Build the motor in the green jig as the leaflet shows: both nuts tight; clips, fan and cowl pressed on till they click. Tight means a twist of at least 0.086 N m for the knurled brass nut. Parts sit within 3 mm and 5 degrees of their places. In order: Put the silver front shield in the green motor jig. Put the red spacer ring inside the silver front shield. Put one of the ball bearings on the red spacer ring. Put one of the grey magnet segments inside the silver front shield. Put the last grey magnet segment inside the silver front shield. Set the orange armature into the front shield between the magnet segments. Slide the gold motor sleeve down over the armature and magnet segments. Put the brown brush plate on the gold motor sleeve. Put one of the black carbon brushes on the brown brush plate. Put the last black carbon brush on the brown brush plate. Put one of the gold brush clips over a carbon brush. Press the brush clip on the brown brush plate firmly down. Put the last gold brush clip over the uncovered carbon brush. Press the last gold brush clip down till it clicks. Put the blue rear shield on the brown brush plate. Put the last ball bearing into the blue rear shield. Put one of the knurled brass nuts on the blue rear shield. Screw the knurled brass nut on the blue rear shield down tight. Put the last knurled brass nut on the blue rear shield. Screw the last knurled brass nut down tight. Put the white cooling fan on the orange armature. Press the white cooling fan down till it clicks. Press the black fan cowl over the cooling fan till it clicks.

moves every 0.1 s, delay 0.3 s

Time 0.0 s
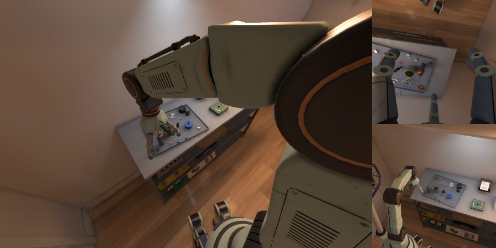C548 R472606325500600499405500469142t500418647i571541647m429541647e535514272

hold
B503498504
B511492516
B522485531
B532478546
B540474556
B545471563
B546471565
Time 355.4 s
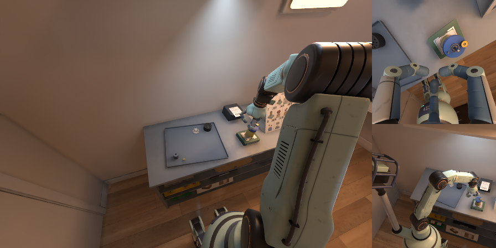C548 R588637373501600500572499430022t500481633i516510632m483510632e562527304

R453500483500482500500
R452500482500482500500
R452500482499482501500
R452500482499481501500
R452501482500481501500
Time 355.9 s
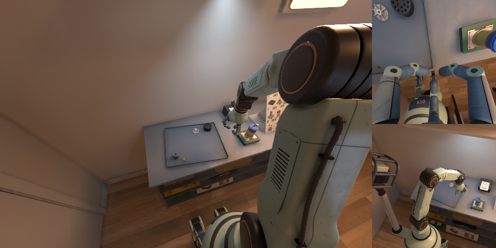C548 R562637363501600501591499458022t500481633i516510632m483510632e551520295

R452502482500482501500
R452504482499482501500
R453506483499482501500
R453511483500482501500
R454515484500482501500
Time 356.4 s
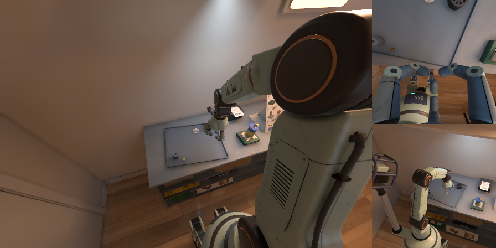C548 R536637352501600501600499492022t500481633i516510632m483510632e543517287

R456521484499481501500
R459527485499481501500
R465533488500482501500
R471539490500482501500
R480544493500482501500
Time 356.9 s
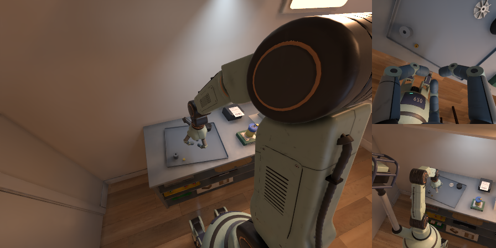C548 R511644343501600500596499527022t500481633i516510632m483510632e535518288

R487546495500483501500
R493538497500488501500
R498526499500493500500
R500513500
hold
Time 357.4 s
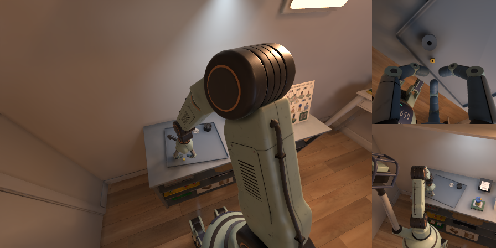C548 R497666337500600500582500557022t500481633i516510632m483510632e523529300

R501500500501500501500
R501500500
hold
hold
hold
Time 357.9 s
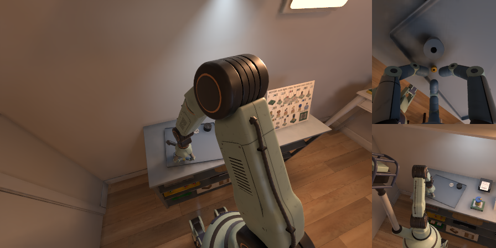C548 R497673337500600500578500562022t500481633i516510632m483510632e520533304

R500508500
R501515499
R501515499
R500511500
R500506500
hold
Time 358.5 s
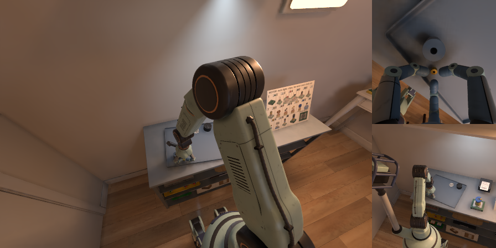C548 R497676337500600500578500562022t500481633i516510632m483510632e519535306

hold
Rt500505500i496498500m504498500
hold
Rt500505500i496497500m504498500
Rt500504500i497497500m504497500
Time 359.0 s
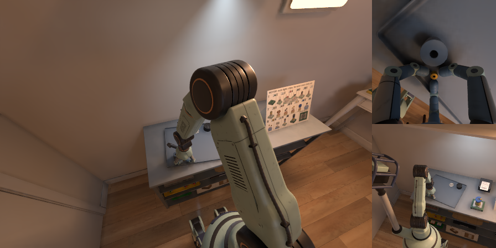C548 R497679337500600500578500562022t500481633i516510632m483510632e518537307

Rt500502498i497498498m503498498
Rt500507495i490494493m510494493
Rt500511491i484491487m515491487
Rt500510493i486492489m514492489
Rt500509494i488493491m512493491
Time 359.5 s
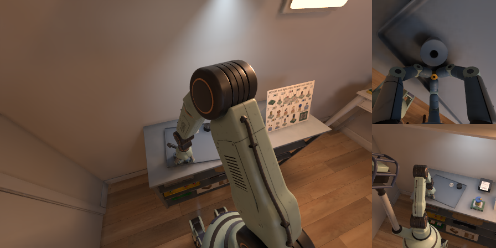C548 R497679337500600500578500562011t500487632i512507632m488507632e518537307

Rt500508495i489494492m511493492
Ri490494492
Ri490495493m510494493
R500499500t500507495i491495493
R500495500
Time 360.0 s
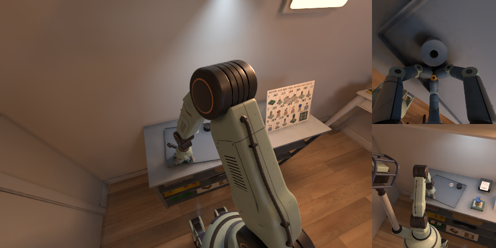C548 R497679337500600500578500562009t500488631i510506631m489507631e518537307

R500490500
R500488500t500507496i491495494m509494494
R500488500
R500492500
Ri492495494
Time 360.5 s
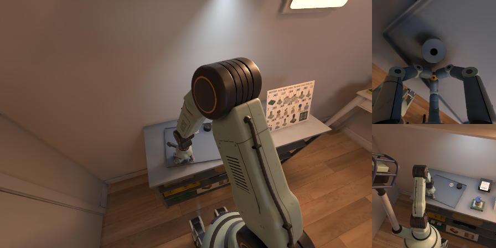C548 R497676337500600500578500562009t500488631i510506631m489507631e519535306

hold
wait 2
R500491500
R502480501t500506496m509495494
R506466502i493495495
R512458505
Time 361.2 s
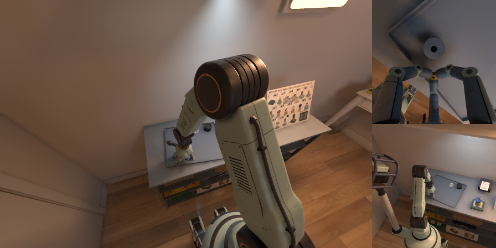C548 R497673337500600500578500562009t500487632i510506631m488506631e520533304

R520456508
R528459511
R536466514499500499500
R541473515
R543479517
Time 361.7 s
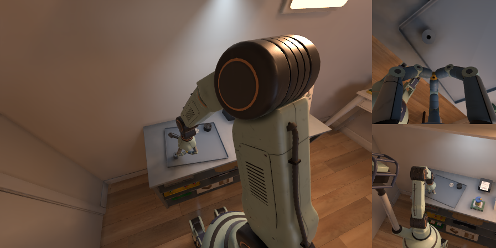C548 R502655339499600501578500562009t500487632i510505631m489507631e529523294

R545485518
R547490519
R548493519
R548496519
R548499519
